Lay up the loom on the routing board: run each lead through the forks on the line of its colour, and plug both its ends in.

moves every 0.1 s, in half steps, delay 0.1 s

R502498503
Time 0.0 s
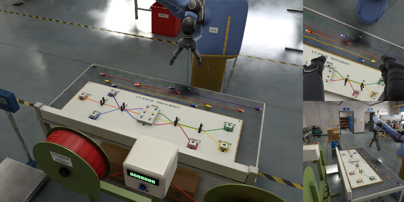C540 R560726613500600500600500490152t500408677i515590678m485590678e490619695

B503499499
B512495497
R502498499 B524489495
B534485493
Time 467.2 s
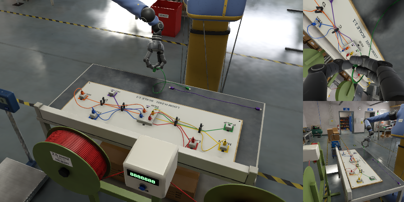C540 R513732602491580441586536537000t500487660i515499656m485517662e426634709

R626502398488508474500t500515490i500496497m500478487
R623502401490510475500t500516490m500477487
R597508412491516477500t500517489i500495496m500476486e545556413
R558520431495522479500
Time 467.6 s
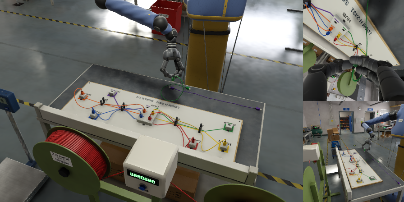C540 R541733580502576435594521528000t500487660i515499656m485517662e436651682

R500532456497530482500
R444546481501536487500
R400556501501540492500
R375562512502544496500
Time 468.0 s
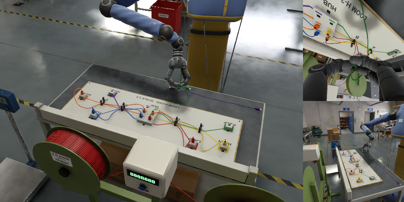C540 R542741568498575434599509507000t500487660i515499656m485517662e441658674

R380562515503540498500e480496551
R404560510502530499500e487494539
R432556502500520500500e493500525
R462554495500512500500
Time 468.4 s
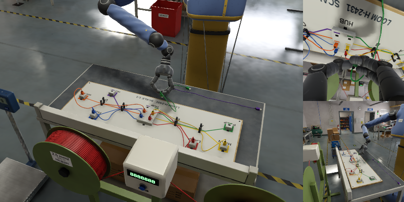C540 R518754570482577438598505479000t500487660i515499656m485517662e438658684

R481546491
R490536490
R495528494
R499518496t500515491i500496497m500477486
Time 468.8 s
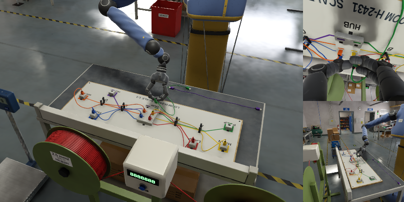C540 R511765568479577440596505474000t500487660i515499656m485517662e438661685

R502508499t500513492i500497498m500478487
Rt500509495i500500499m500481489
Rt500507496i500502501m500483490
hold
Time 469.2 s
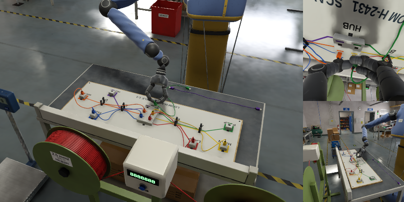C540 R511769567479577440596505474000t500487660i515499656m485517662e439663685

Rt500508496
hold
hold
R502502503
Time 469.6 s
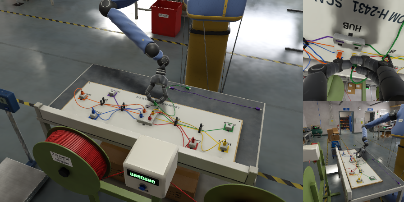C540 R511768567479577439596505474000t500486661i515501657m485516662e439663685

R502508503500500503500
R504516502
R504522502500500503500
R505520504
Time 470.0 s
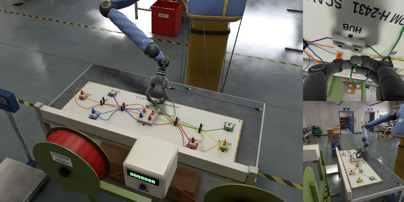C540 R511771567478577439596506474000t500486661i515501657m485516662e440664684

R505512504
hold
hold
hold
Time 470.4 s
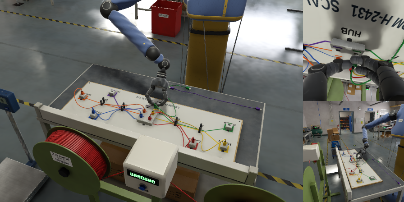C540 R511774567478576439596507474000t500486661i515501657m485516662e440665684

R501498502
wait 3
R500496503
R495496504
R492496503500498503500
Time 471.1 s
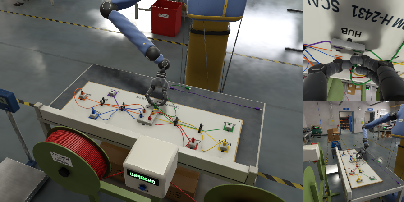C540 R511774567478576439596507474000t500486661i515501657m485516662e440665684

R494498502
R496500501
R498502501
R501502502
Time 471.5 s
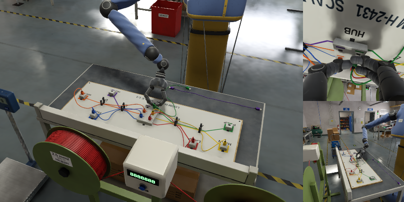C540 R509775567478576439596508475000t500486661i515501657m485516662e440665685

hold
R501500502
R501502502
R502496503t500509495i500499499m500483489
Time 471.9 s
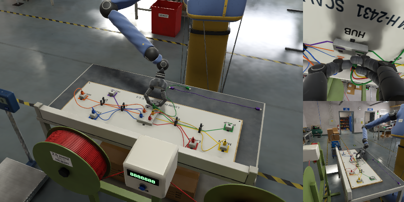C540 R509775567478576439596508475000t500486661i515501657m485516662e440665685

Rt500510495m500482489
hold
hold
R503496500
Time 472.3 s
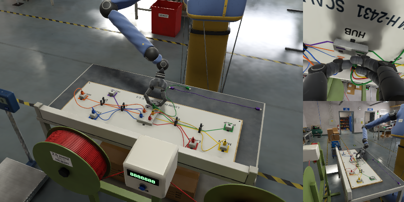C540 R509775568478576439596508475000t500486661i515501657m485516662e440665685

hold
R504496499502500499500t500508495i500500501m500483490
R509496499506500498500
R510496497508500497500t500508496
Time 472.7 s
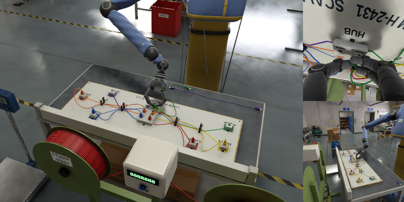C540 R509775567478577440596508475000t500486661i515501657m485516662e440665685

R509498499506500498500t500509495i500499499
R504500499i500500499
R500500500
R497498500t500508496
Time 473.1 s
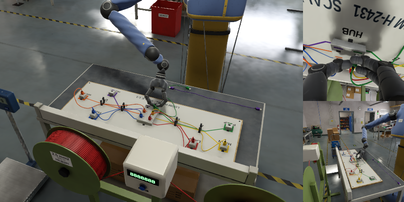C540 R510776567479579443597508475000t500486661i515501657m485516662e441666683

R494498499
R494498499
R500498500495504511500t500509495i500499500
R507500503492506520500t500511494i500498499m500481489
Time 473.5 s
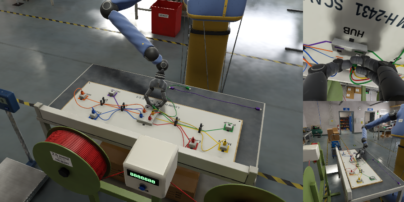C540 R509776566478579442596508475000t500486661i515501657m485516662e441666683

R511500505492498520500t500513492i500497498m500480488
R508500504493490515500t500515491i500496497m500479487
R505500504494486512500t500516490i500495497m500478486
R506502505494488512500t500518489i500494496m500477485
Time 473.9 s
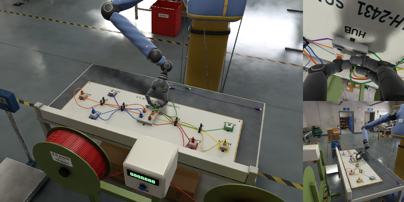C540 R510776566470573438595519477000t500486661i515500656m485516662e442667680

R508502504491500511500i500495497
R509502506490512510500
R509504506493506507500
R506504505494494505500e502478472
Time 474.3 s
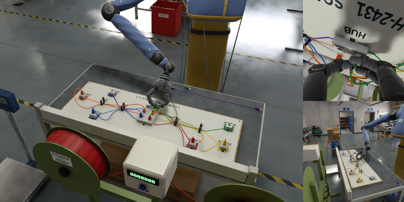C540 R511776567465567434594525474000t500486661i515499656m485516662e443666676

Re499480481
hold
hold
hold
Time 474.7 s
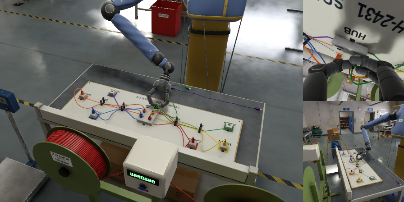C540 R511776567466565432594525477000t500486661i515499656m485516662e444663671

R505500506498500501500
R507500513497502502500
R507502513493498500500
R504502512489496498500
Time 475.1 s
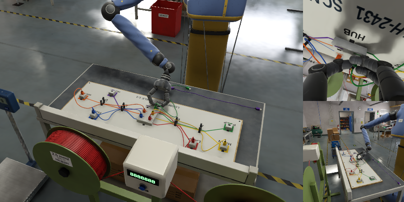C540 R512776568465563431594525476000t500486661i515499656m485516662e444663670

R504502509495504506500
R508502504504512512500
R506502498506506505500
R498500497505496496500
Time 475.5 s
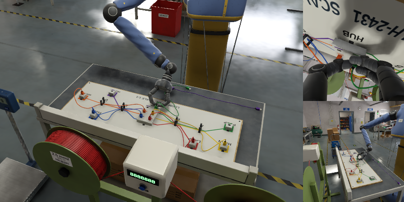C540 R513777569461561431592528473000t500486661i515499656m485516662e448663663

R494498502503496493500
R495498504
hold
hold
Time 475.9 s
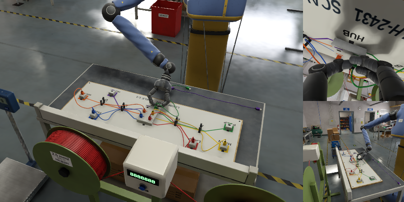C540 R512777568464563431593525475000t500487661i515499656m485516662e445665670

R506500498506500498500
R503498500514500495500e487528564
R498496504517500493500t500516489i500496497m500477486
R499496506517498493500
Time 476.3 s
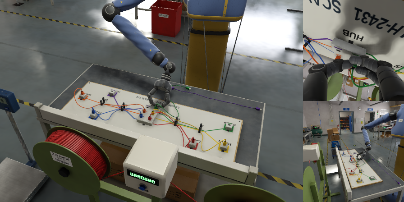C540 R512777568466568435594525476000t500487661i515499656m485516662e444667676

R501498504517498493500e506538543
R501498502519500492500e514548537
R498498501521500492500t500515490m500478487
R497500500520498493500t500517489m500477486
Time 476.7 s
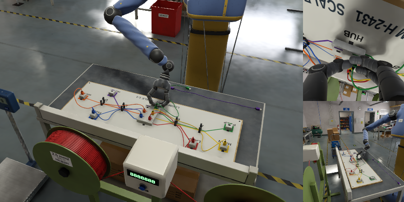C540 R512777568471578444595522480000t500487661i515499656m485516662e445676685

R497502500516498495500i500495497
R498506501508502497500
R498510501498506497500
R500514503498502501500
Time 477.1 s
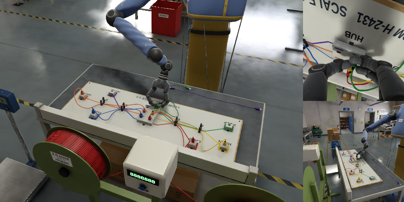C540 R512777568474583450596519481000t500487661i515499656m485516662e448680685

R498514501507494507500
R500516500
R500516497501500502500
R500514500499502498500t500519486m500479490
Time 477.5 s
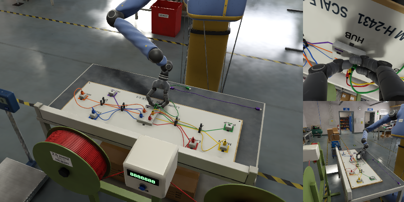C540 R512778568473583451596521483000t500487661i515499656m485517662e449681684

R498512501500502500500
hold
hold
R502510499499494498500
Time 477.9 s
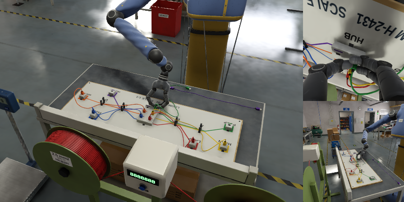C540 R512779568473583451596520481000t500487660i515499656m485518662e448681685

R502512499499492496500
R502512499502504503500
R503510498504512509500
R505508496502502506500
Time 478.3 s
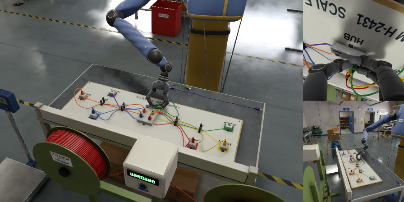C540 R512780568473583451596521481000t500488660i515499656m485518662e448681685

R503508500500490500500
R500508500500494497500
R502508499499502498500
R503508498500504500500
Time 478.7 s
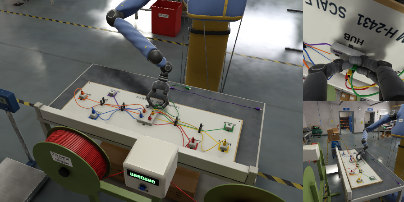C540 R512780568474583451596520483000t500488659i515498656m485518662e448681685

hold
hold
R502500499
R503496500500500500500t500513491i500497497m500483492
